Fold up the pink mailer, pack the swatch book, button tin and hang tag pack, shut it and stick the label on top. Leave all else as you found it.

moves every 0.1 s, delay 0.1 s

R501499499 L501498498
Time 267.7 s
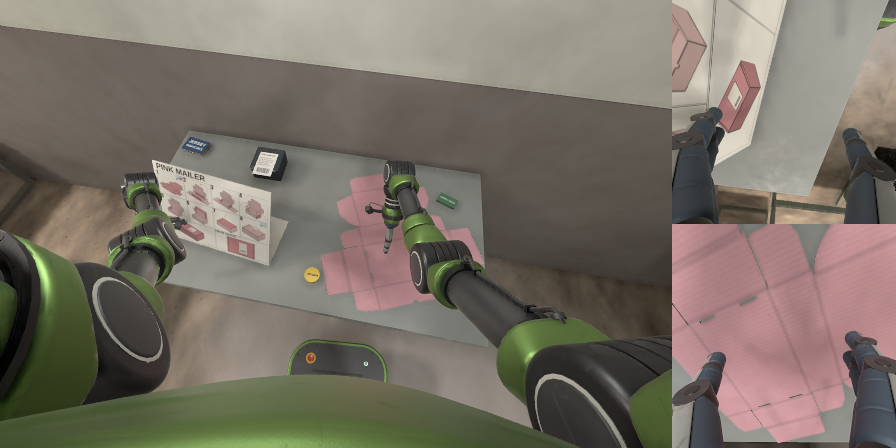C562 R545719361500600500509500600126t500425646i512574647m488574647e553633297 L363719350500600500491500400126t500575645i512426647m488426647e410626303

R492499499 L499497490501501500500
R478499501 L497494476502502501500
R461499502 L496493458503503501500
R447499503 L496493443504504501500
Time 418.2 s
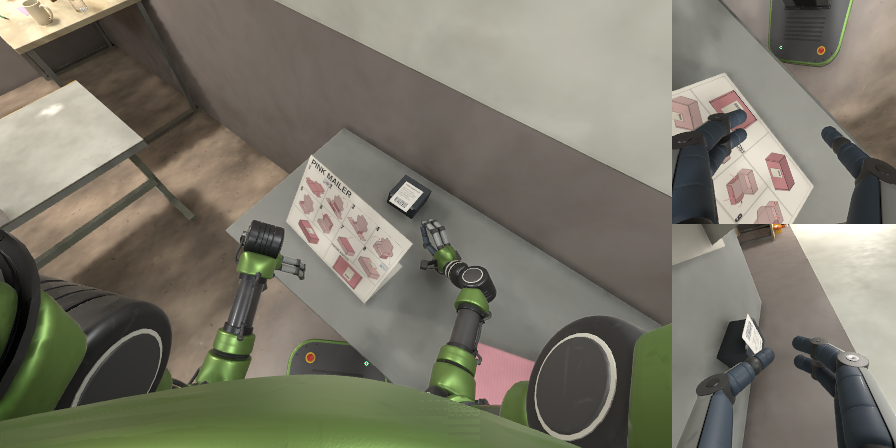C562 R571698354466504594506400506022t500479646i512519647m488519646e551651230 L465697315534594498406534506082t500551645i512452647m488451646e443649232

R481549543
R480547545499499500500
R482538542499502499500
R485528536499503498500
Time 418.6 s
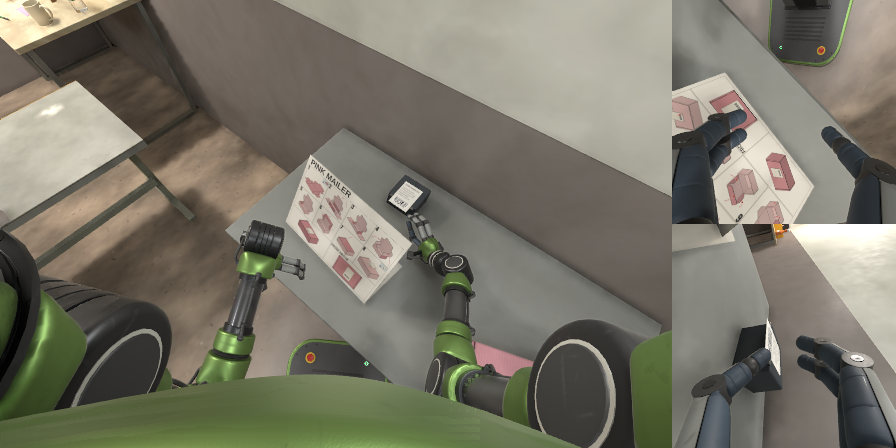C562 R564714368463503593507400506028t500477646i512522647m488522646e558652245 L464697315534594498406534506082t500551645i512452647m488451646e442649232

R490516523499503498500
hold
hold
R500500500
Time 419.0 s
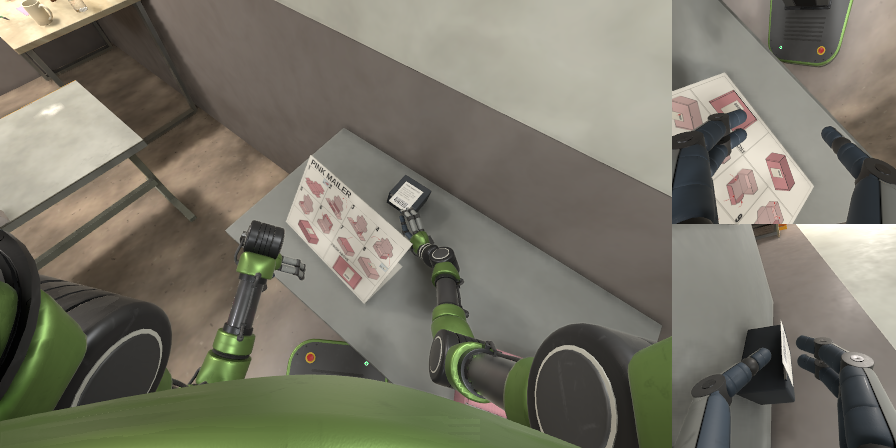C562 R561719375466504594506400507028t500477646i512522647m488522646e561651255 L464697315534594498406534506082t500551645i512452647m488451646e442649231

hold
hold
R498501507t500505500i500494500m500496500 L501499499t500490500i500508500m500509500
R496502514 L501498499t500487500i500512500m500512500
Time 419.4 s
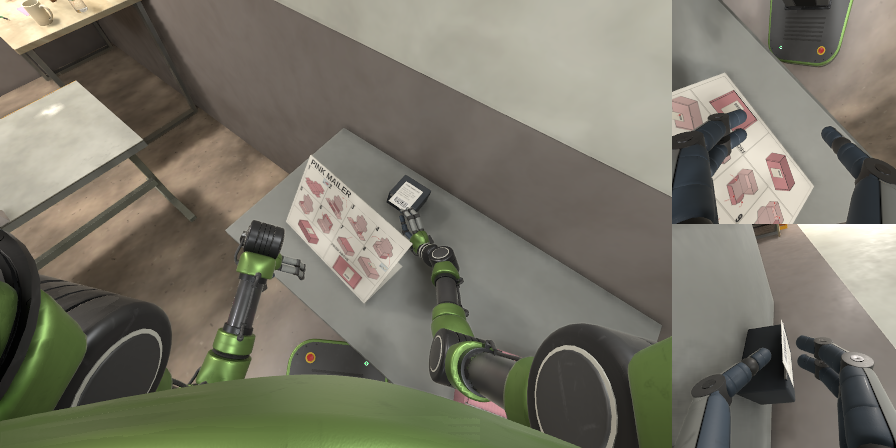C562 R561719376466505594506400507027t500477646i512522647m488522646e561650256 L464697315534594498406534506082t500550645i512452647m488451646e442649232

R494502520t500505500i500494500m500496500 Lt500487500i500512500m500512500
R493501522t500505500i500494500m500496500 L501499499t500498500i500501500m500501500
R493500519t500505500i500494500m500496500 Lt500495500i500504500m500504500
R494500515t500505500i500494500m500496500 Lt500499500i500501500m500501500
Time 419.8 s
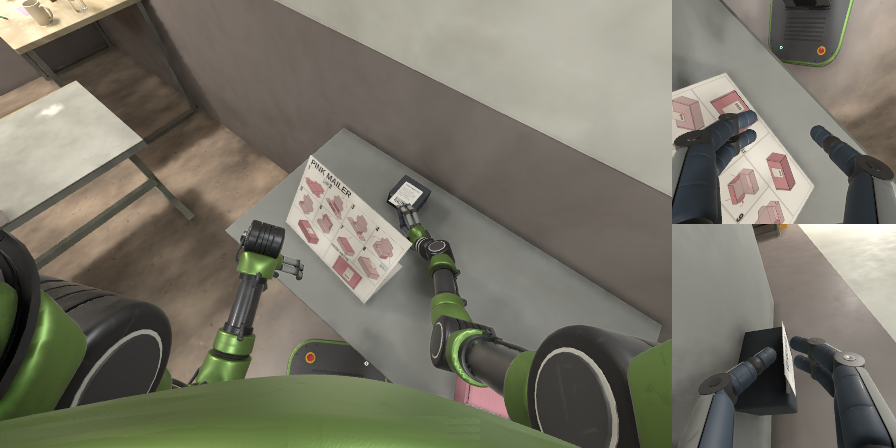C562 R559720382466505594506400507015t500484646i512514647m488517646e562649262 L465697315534594498406534506060t500539645i512462647m488461647e442649232

R496499509t500505500i500494500m500496500 Lt500495500i500504500m500504500
Rt500505500i500494500m500496500 Lt500497500i500503500m500503500
Rt500505500i500494499m500496500 Lt500497500
Rt500505500m500495500 Lt500493499i500506499m500506499
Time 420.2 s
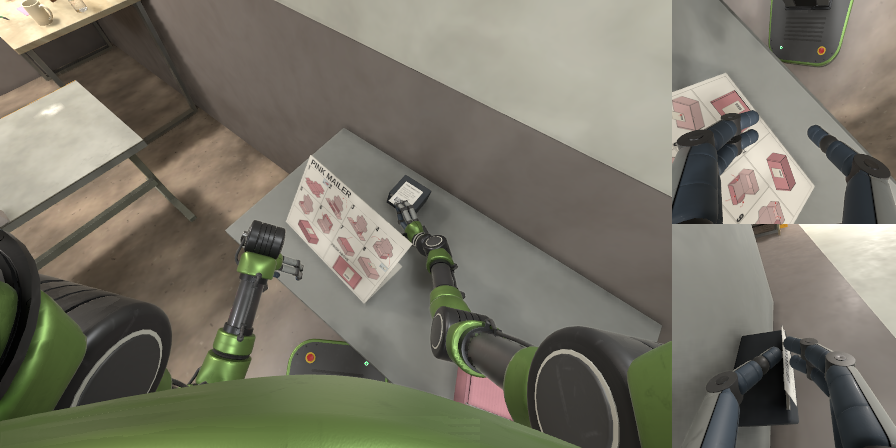C562 R558720385466505594506400507003t500490646i512507647m488512646e563648267 L465697315534594498406534506052t500534645i512465647m488465647e442649231

Rt500505500i500499500m500495500 Lt500498500i500502500m500502500
Rm500495500 Lt500501500
Rt500502499i500498499m500499500
R500499500t500505497i500494497m500497498
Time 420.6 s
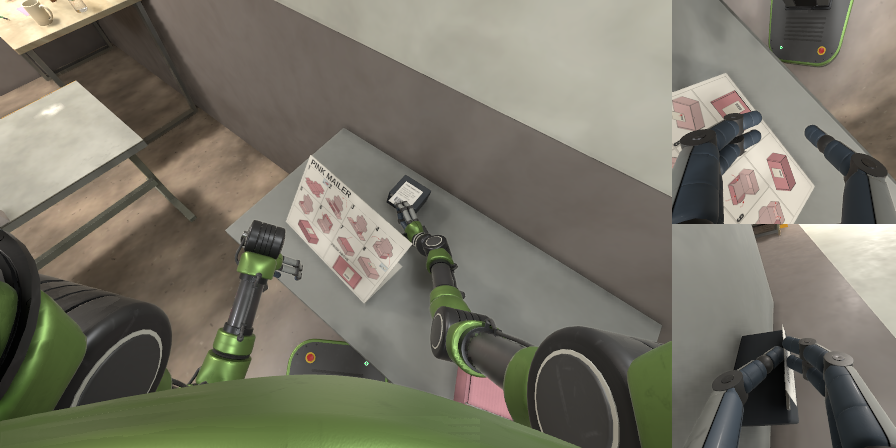C562 R558720385466505594506400507000t500492646i512507647m488509647e563648267 L465697315534594498406534506049t500533645i512467647m488467647e442649232

Rt500509495i500491496m500494497
Rt500512494i500490495m500492496
R500499499501500500500i500490496
Rm500493497
hold
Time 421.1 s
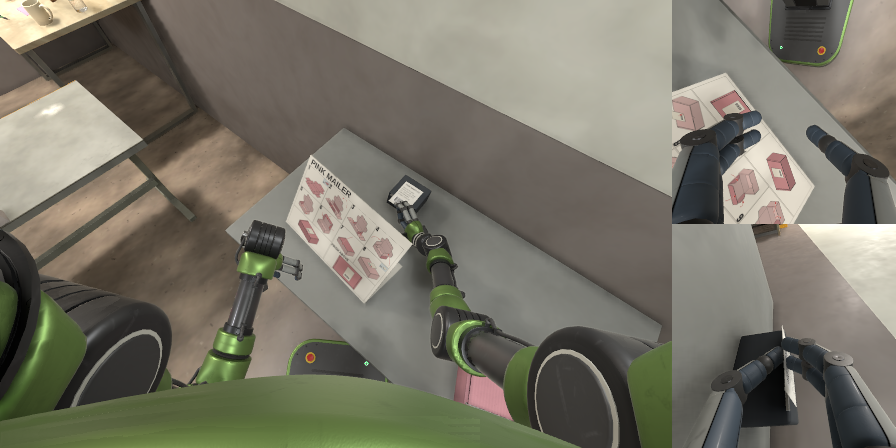C562 R558720386466504594506400507000t500493645i512506647m488508646e563648267 L465697315534594498406534506049t500533645i512467647m488467647e442649232

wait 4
R501499498
hold
hold
R502492497 L501499499
R502485495
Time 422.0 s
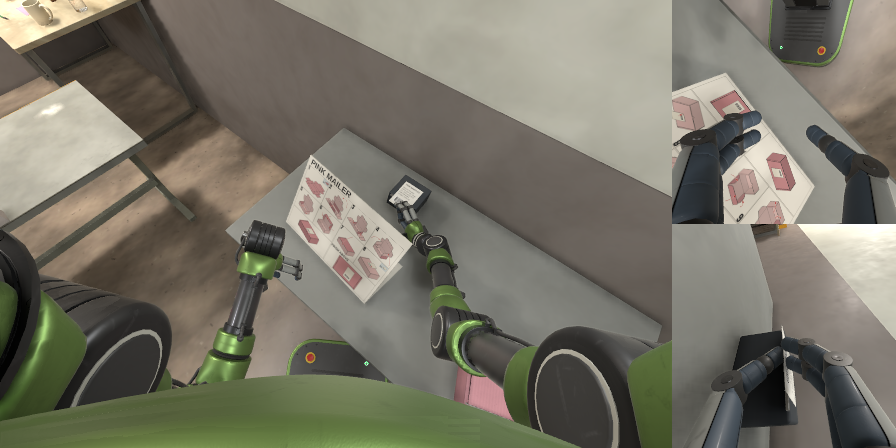C562 R558720385466504594506400506000t500494645i512506647m488508646e563648267 L465697315534594498406534506049t500533645i512467647m488467647e442649231

R503476493
R502471492
R503465491
R503460489
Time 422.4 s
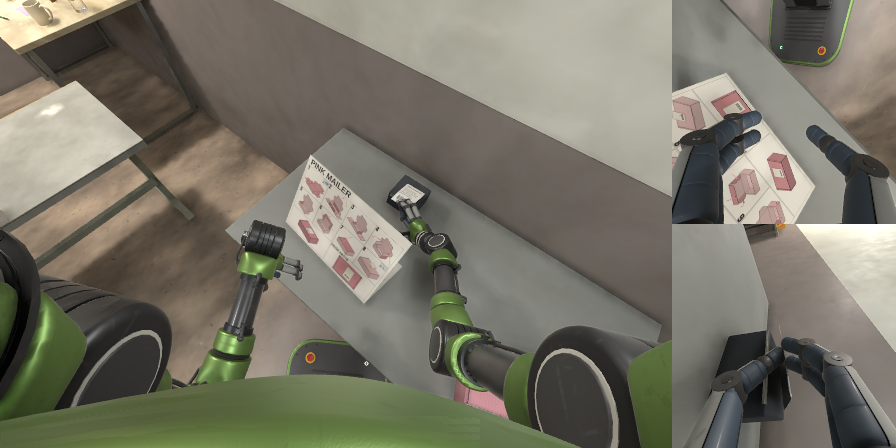C562 R559713384466504594506400507000t500494645i512506647m488508646e561650261 L465697315534594498406534506049t500533645i512467647m488467647e442649232

R504454488
R503449488
R502448491
R501452494
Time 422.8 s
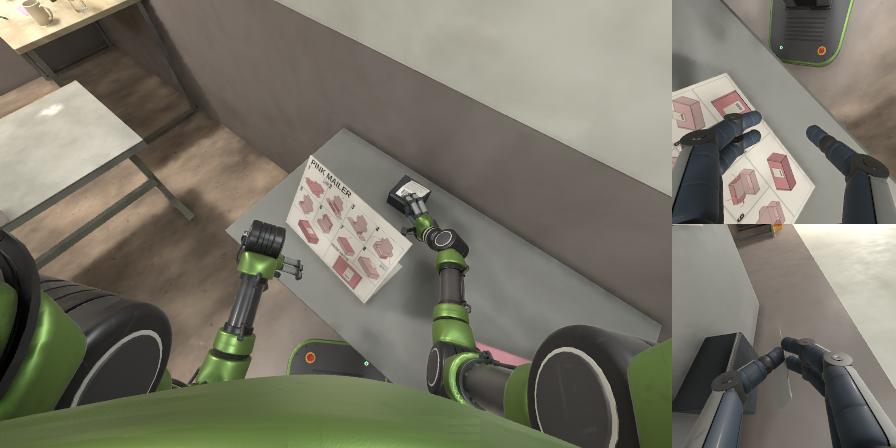C562 R560698380466504594506400507000t500494645i512506647m488508646e559651250 L465697315534594498406534506049t500533645i512467647m488467647e442649232

R501467497
hold
R500493500
hold
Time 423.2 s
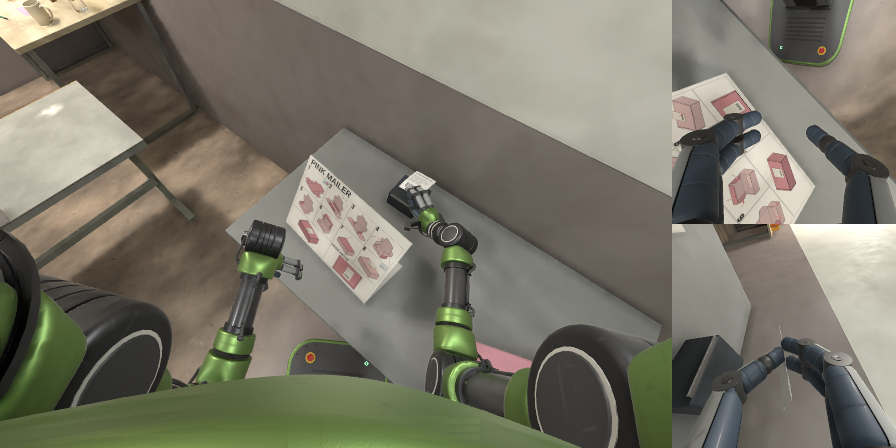C562 R561688379466504594506400507000t500494645i512506647m488508646e558652246 L465697315534594498406534506049t500533645i512467647m488467647e442649232

hold
hold
hold
B499499500
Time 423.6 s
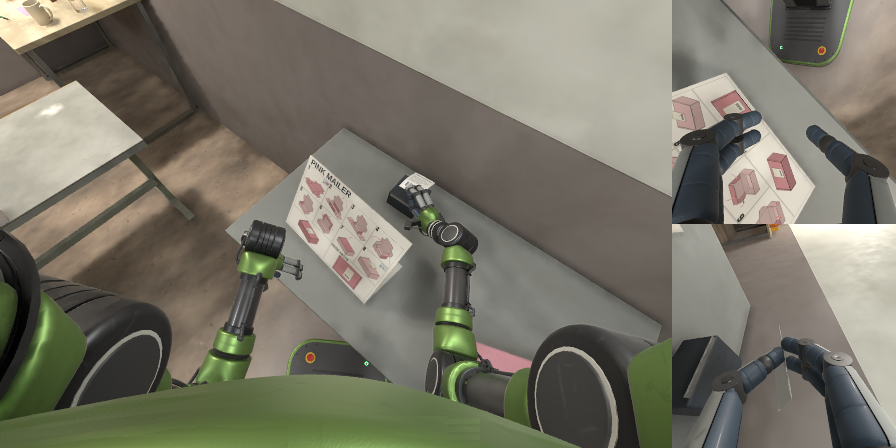C562 R561687380466504594506400506000t500494645i512506647m488508646e558652246 L465697315534594498406534506049t500533645i512467647m488467647e442649232

B496495496
Rt500509496i500490495 B490487489
B482478480
B474469473
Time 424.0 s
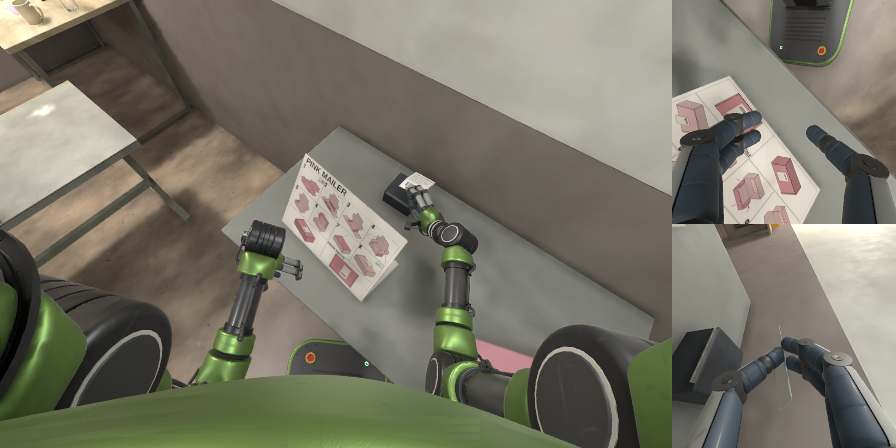C563 R561687379466505594505400507000t500494645i512505647m488508646e559651246 L466697314535594498406535506049t500533645i512467647m488467647e443649231

B468462467
L503498496 B464456463
B460453459
B458451457
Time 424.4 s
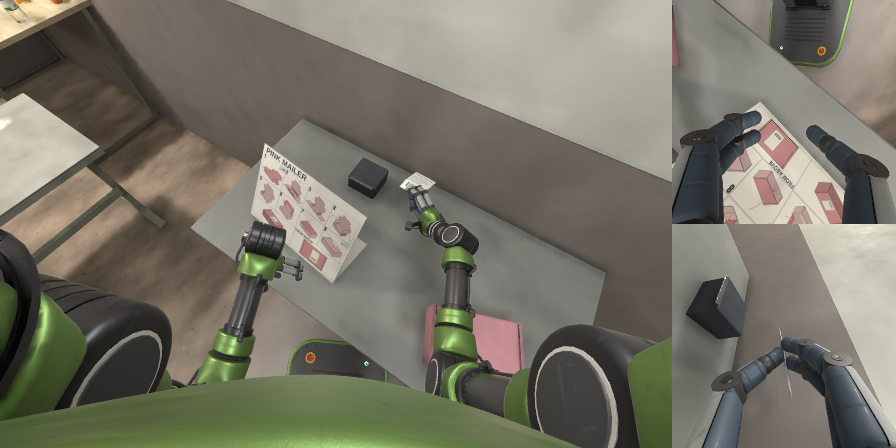C562 R561687379466504594506400506000t500494645i512505646m488508646e555652249 L465697314534594498406534506049t500533645i512467647m488467647e439649232

B458451456
R499499499 B460453458
B462456460
B466460465
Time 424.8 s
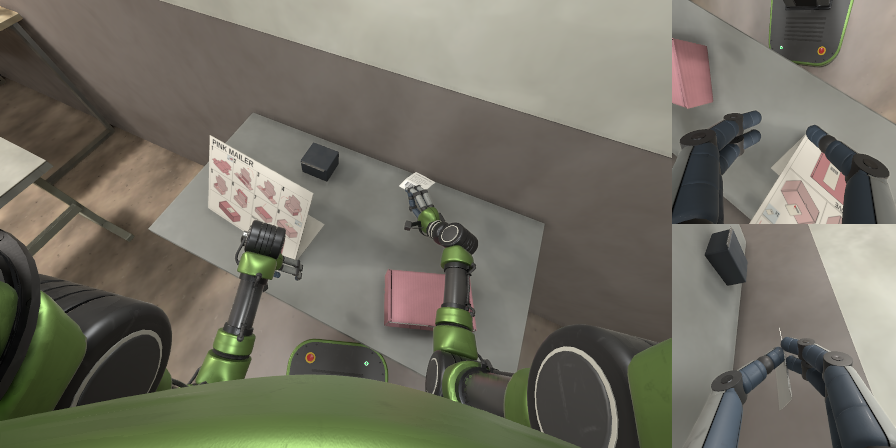C562 R560687380466504594506400506000t500494645i512505646m488508646e555652249 L465697315534594498406534506049t500533645i512467647m488467647e439649233

B472466470
B479474477
B486483484
B493492493
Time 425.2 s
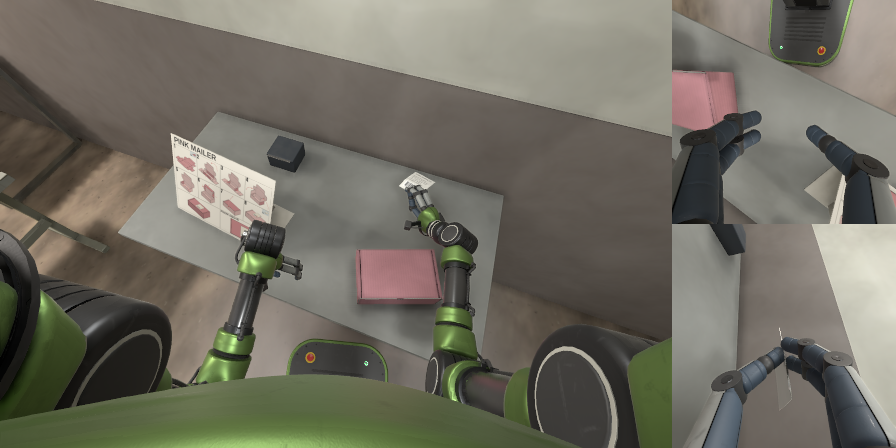C562 R560687380466504594506400506000t500494645i512505646m488508646e555652249 L464697316534594498406534506049t500533645i512467647m488467647e439649234

hold
hold
hold
hold
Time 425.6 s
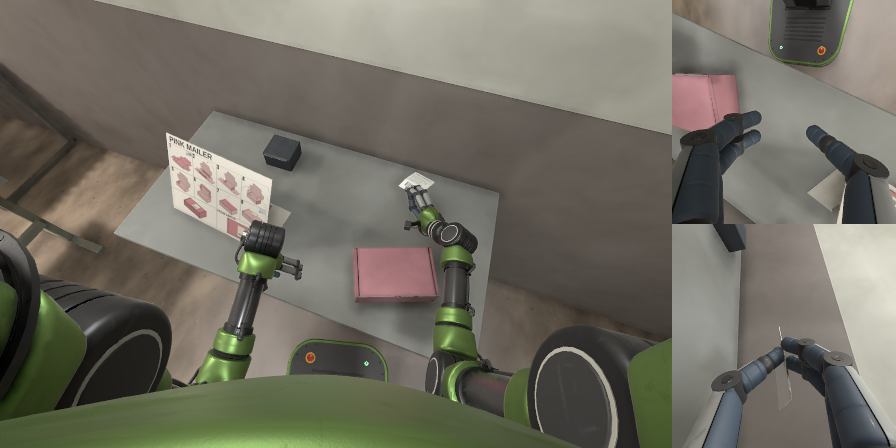C562 R561687379466504594506400506000t500494645i512505646m488508646e559652246 L465697315534594498406535506049t500533645i512467647m488467647e443649231

R502499497500500500500
hold
hold
hold
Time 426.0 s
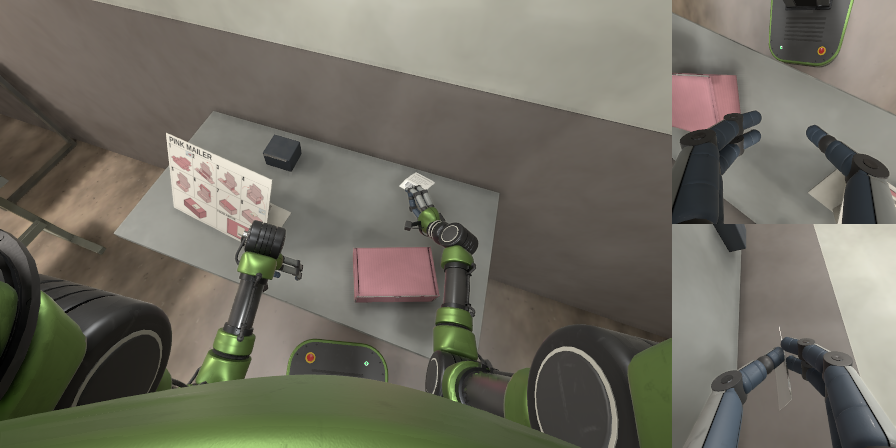C562 R560687379466504594506400506000t500494645i512505646m488508646e558652246 L465697315534594498406534506049t500533645i512467647m488467647e442649232

hold
R497501484498495501500 L506504502500488496500
R495502467497490501500 L513509505500475493500
R493504448494484502500 L521514507499460489500
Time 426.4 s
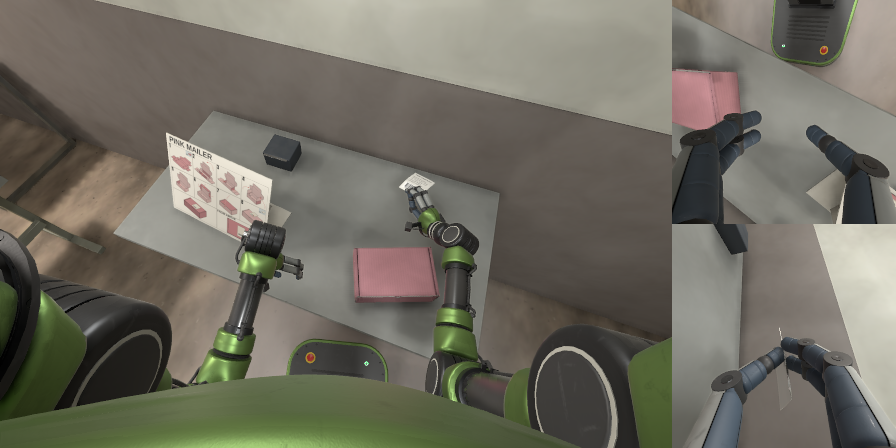C562 R560688377464505593506400508000t500494645i512505646m488508646e558652245 L466698315536593500407536500049t500533645i512467647m488467647e442649231

R491505436493480503500 L526516509499451486500
R489506429492477503500 L529517510496446486500
R488507427492475503500 L529517509493443486500
R488507427492475503500 L528516508488443487500
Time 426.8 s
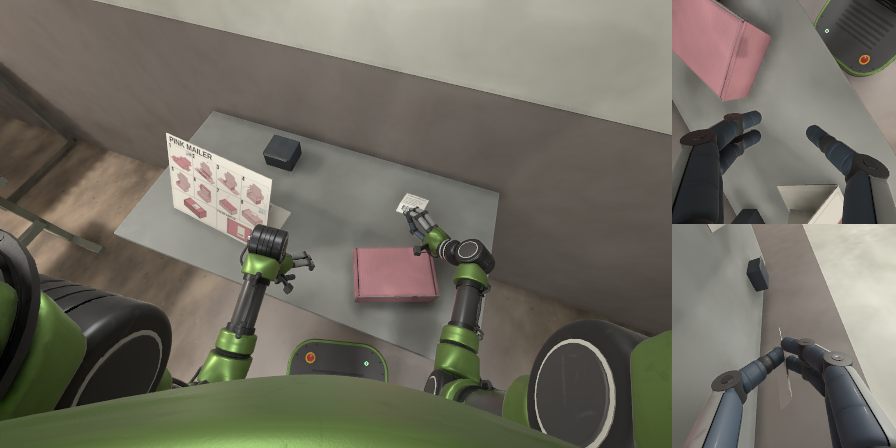C562 R557690357444511582506402517000t500494645i512505646m488508646e555652237 L475703320544587521427548452049t500533645i512467647m488467647e442650233

R488508427492475504500 L528515506484443487500
R488510427492475504500 L529512505480445488500
R488511429492476504500 L531509504476446489500
R489511437493479503500 L535505504473447490500
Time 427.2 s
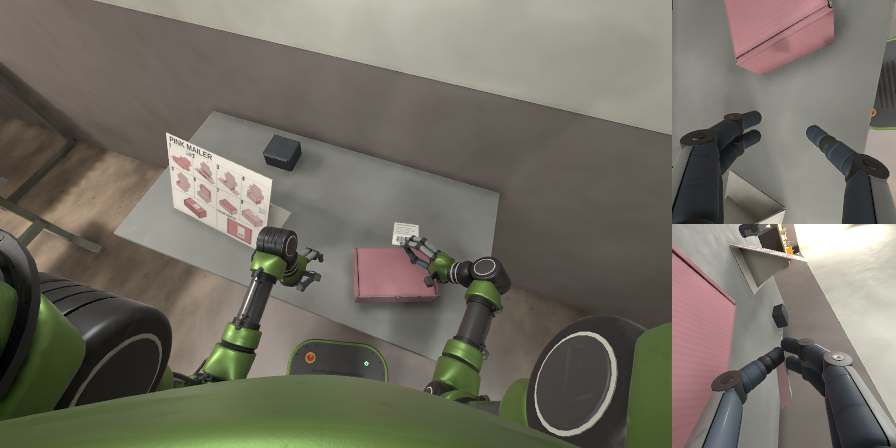C562 R553693333424516563503404528000t500494645i512505646m488508646e551651232 L485708322539586533479543412049t500533645i512467647m488467647e442650236

R491509449494483502500 L539501505470448491500
R494506467496488501500 L542498506468450492500
R497503483 L545496508466451492500
L547494510465452492500
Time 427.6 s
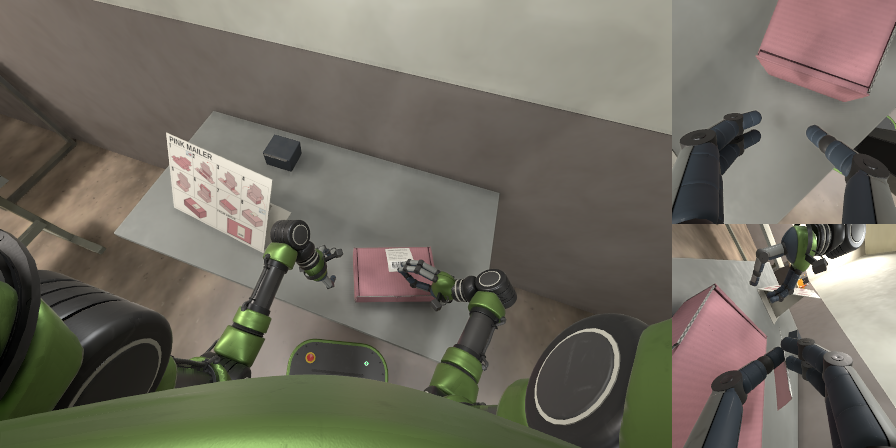C562 R550696317413517547500406534000t500494645i512505646m488508646e548650229 L498709324531592523537511408049t500533645i512467647m488467647e445651245

L548492512464452492500
L547491514465452492500
L546490516466452492500
L541491516470457493500
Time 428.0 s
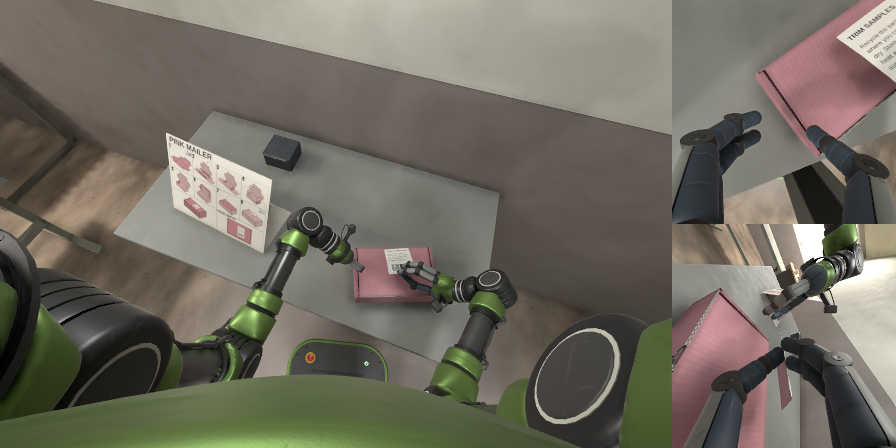C562 R550696316413518545499406534000t500494645i512505646m488508646e548650229 L515706328532595499582471451049t500533645i512467647m488467647e449651257

L534492514476465494500
L521494509485477496500
L510497504
hold
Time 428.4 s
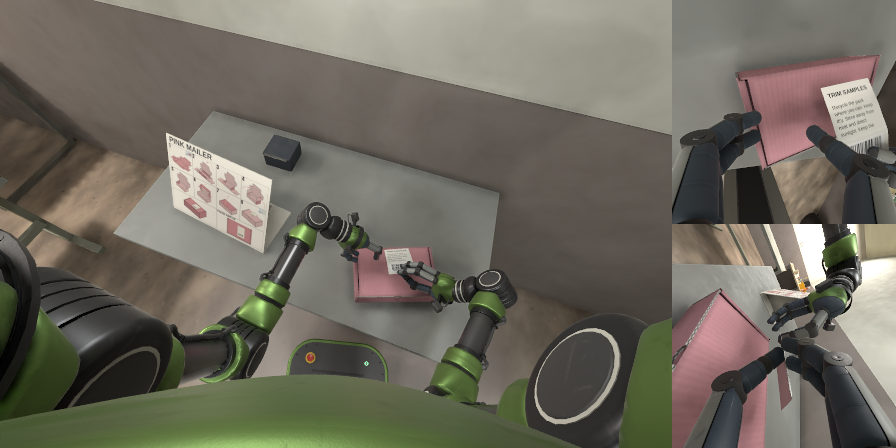C562 R550696316413518545499406534000t500494645i512505646m488508646e548650229 L524704332539592490590460485049t500533645i512467647m488467647e451651261

hold
hold
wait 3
R499500500 L499499500
hold
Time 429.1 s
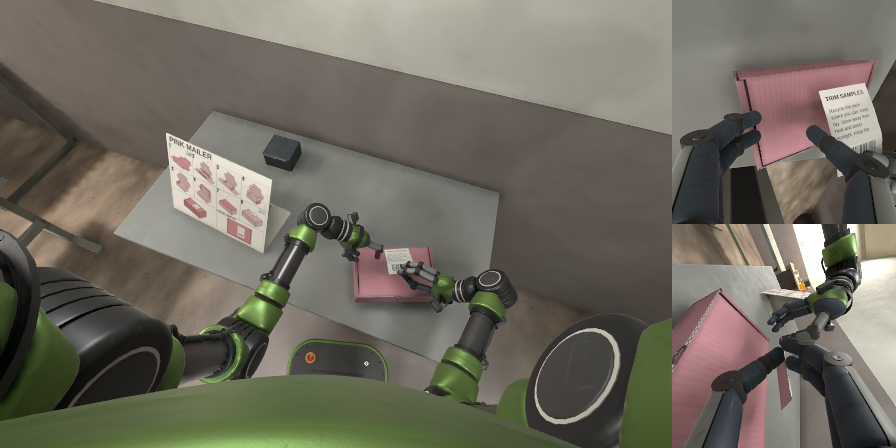C562 R550696316413517546499406534000t500494645i512505646m488508646e548650229 L524704332539591490591460487049t500533645i512467647m488467647e451651261

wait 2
R500511499499500500500 L500499499
R500522499497500500500 L503499498500500499500
R500527498492500500500 L515501498
R500525498487500500500 L529503499
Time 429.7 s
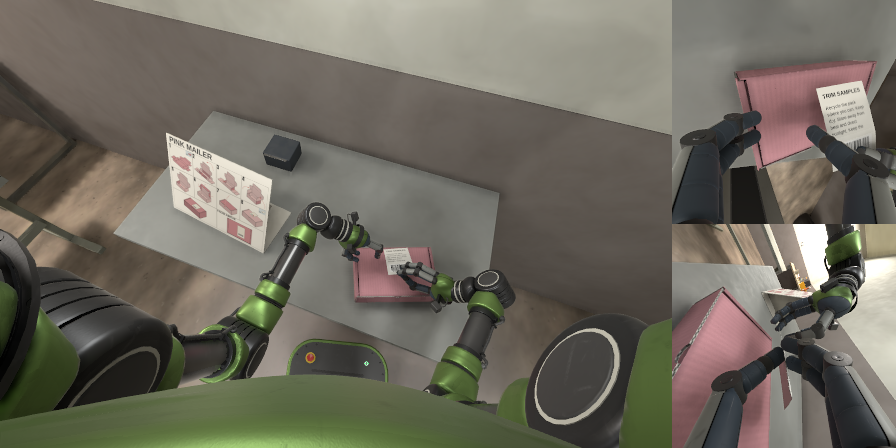C562 R550699316413518545499407535000t500494645i512505646m488508646e548651230 L524704332539591490590460487049t500533645i512467647m488467647e451651261

R500521497479500500500 L545505500
R500518496474500499500 L556506501
R500515496473500499500 L561507500
R500511498476500499500 L559507500
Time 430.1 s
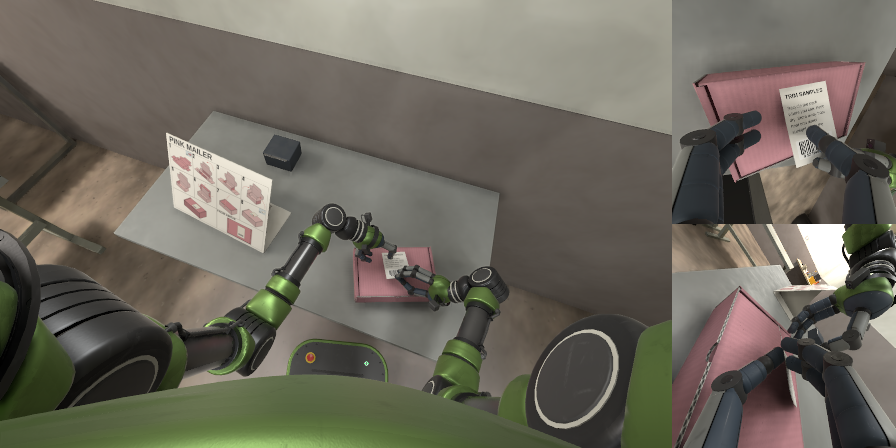C562 R550708315413528540499418557000t500494645i512505646m488508646e553651236 L539706332540591490590459487049t500533645i512467647m488467647e458650268

R500507498484500500500 L546510499
L531514499
L515518499
L506518499
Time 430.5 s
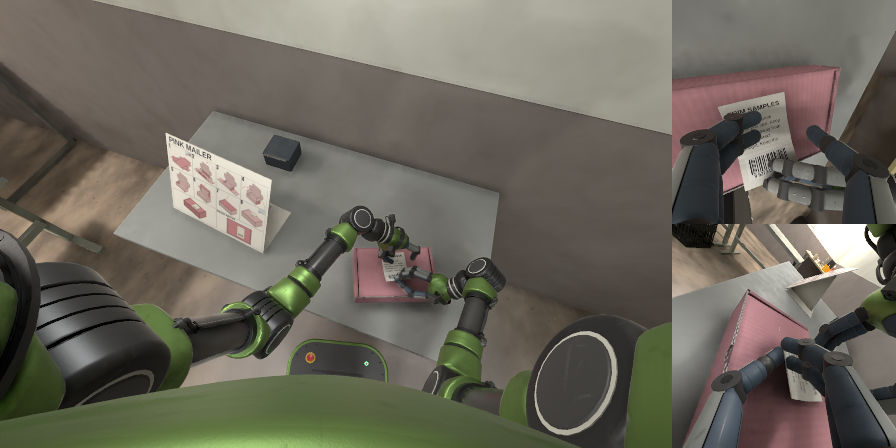C562 R550711315413535535499429570000t500494645i512505646m488508646e554652238 L553709332540591490590459487049t500533645i512467647m488467647e463648273

L501513499
hold
L499508498i500495501m500497501
Lm500496502
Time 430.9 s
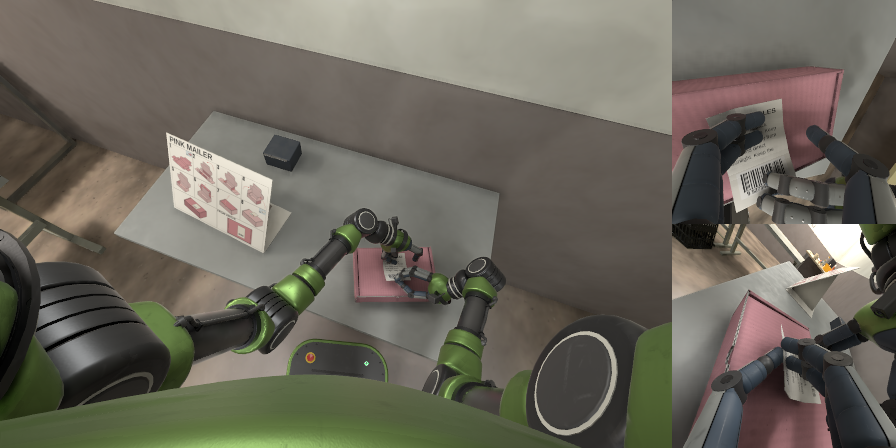C562 R550711315413535534499429571000t500494645i512505646m488507646e555652239 L555713333540591491590459487046t500533645i512472645m488470645e466647275

L500507498i500492502m500495502
Li500491503m500494503
R499498500502500500500t500504499i500494498m500497499 Li500490503m500493503
R499497500505500500500t500500499i500499500m500500501 Li500489503m500493503
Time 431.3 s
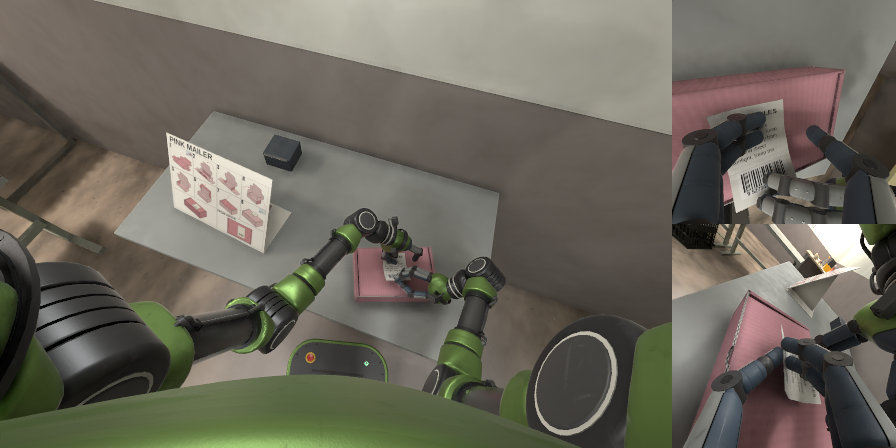C562 R550711315413535534499429571000t500494645i512505646m488507646e555652239 L555713333539591491591460487045t500533645i512472645m488470645e466647275

R499495500511500500500t500498500i500502500m500502500 Li500488503m500492503
R499493501517500500500t500497500i500503500m500503500 Li500487503
R500490502522500500500t500497500i500504500m500505500 Li500487503m500492503
R500489503524500500500t500492500i500509500m500508500 Li500486502m500491502
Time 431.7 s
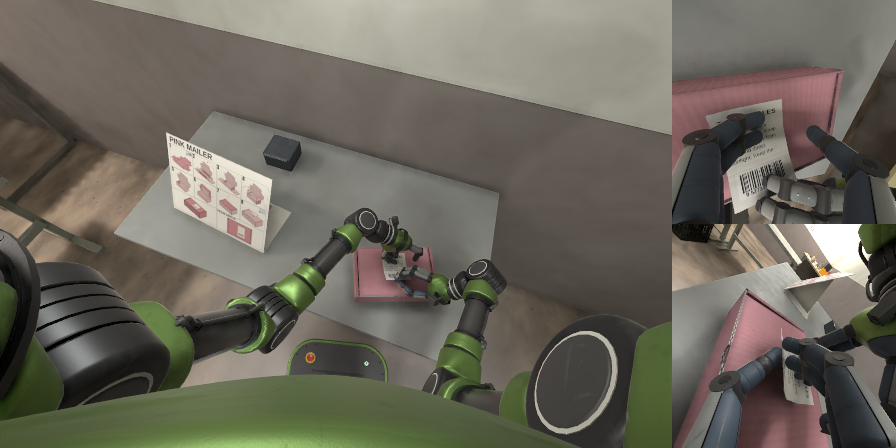C562 R550710316413531538499422563000t500491645i512507647m488509646e554652237 L555712333539592490591460487046t500533645i512471646m488469646e466647275

R500487504525500500500t500491500m500505500 Li500485502
R499487505524500500500t500492499 Lm500490502
R499486507525500500500m500501500 Li500484502
R499486508525500500500 Lm500490503
